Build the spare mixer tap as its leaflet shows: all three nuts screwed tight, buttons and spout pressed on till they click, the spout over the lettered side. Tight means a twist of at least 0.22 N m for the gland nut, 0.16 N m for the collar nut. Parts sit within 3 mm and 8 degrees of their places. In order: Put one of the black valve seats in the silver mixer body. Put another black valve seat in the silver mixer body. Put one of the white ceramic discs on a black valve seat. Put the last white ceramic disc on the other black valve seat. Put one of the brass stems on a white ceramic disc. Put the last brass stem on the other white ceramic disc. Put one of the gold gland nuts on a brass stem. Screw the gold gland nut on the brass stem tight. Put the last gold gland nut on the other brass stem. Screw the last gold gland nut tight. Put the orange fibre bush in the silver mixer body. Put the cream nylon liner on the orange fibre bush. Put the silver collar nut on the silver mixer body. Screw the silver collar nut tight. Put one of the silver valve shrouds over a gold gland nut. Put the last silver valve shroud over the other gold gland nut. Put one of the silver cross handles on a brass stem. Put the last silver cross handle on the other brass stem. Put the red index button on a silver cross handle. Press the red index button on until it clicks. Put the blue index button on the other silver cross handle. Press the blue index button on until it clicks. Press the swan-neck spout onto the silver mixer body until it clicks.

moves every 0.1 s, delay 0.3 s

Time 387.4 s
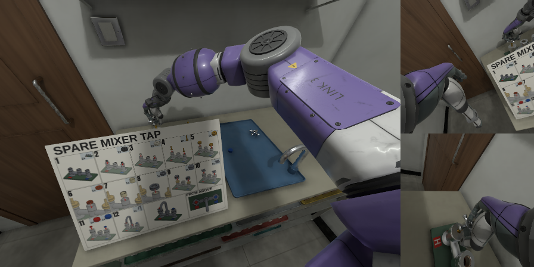C541 R451589368500600500419500559010t518529607i518564608m506545563r490542556e533519320 L401542272500600500541500409096t515512623i521394624m504394625r487393622e381532191 E476541

R500503500
R500505500500501500500
R500508500
R500510499
R500514499
R500517500
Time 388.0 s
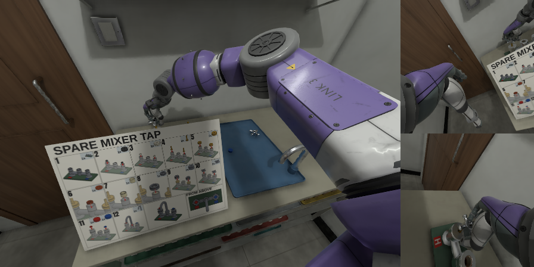C541 R451590368500600500419500559010t518529607i518564608m506545563r490542556e533519320 L401542272500600500541500409096t515512623i521394624m504394625r487393622e381532191 E476541

R500514501
R500508500t500502499i501496499r500501500
R500504500t500501500i500499500r500501500
Rt500499500i500501500r500499500
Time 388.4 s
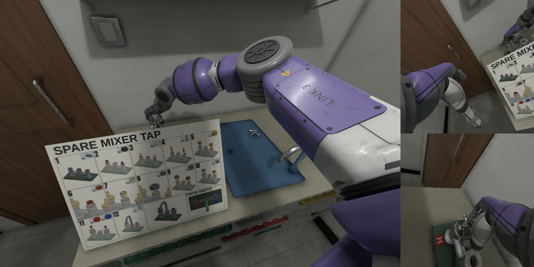C541 R451596368500600500419500559010t518529607i518564608m506545563r490542556e532522320 L401542272500600500541500409096t515512623i521394624m504394625r487393622e381532191 E476541

Rt500498500r500499500
Rt500498500i500502499
Rt500497500i500502499
Rt499496500i499504500
Rt499498499m500499503r500499503
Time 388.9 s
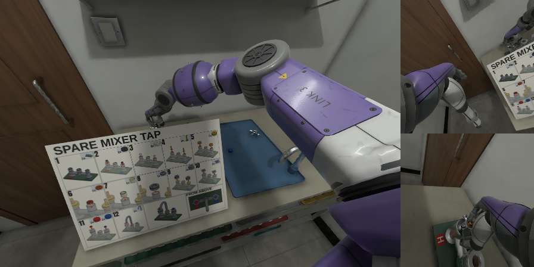C541 R451598368500600500419500559013t518527607i518565608m506545563r490542556e532523320 L401542272500600500541500409096t515512623i521394624m504394625r487393622e381532191 E476541

Rm500499507r500499505
R500498500m500498507r500499505
R500497500m500500506r500499506
R500497500m500500504r500499505
Rm500501503
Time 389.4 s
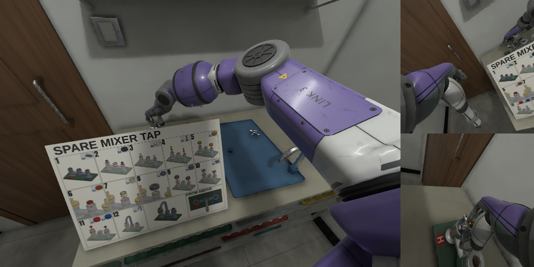C541 R451598368500600500419500559017t517524606i517569608m506543568r490541560e532523320 L401542272500600500541500409096t515512623i521394624m504394625r487393622e381532191 E476541

R500499500
Rm500500501r500500501
Rm500500501
hold
